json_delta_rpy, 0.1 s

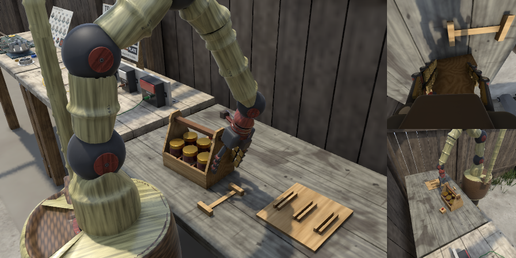R 444 185 76, -14 34 -93, -96 -28 5, 80. Camera 14 -702 767, 30 82 -49, 93 -37 -5

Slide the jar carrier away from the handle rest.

{"arm": {"position": {"x": -4.9, "y": 11.8, "z": 0.0}}}
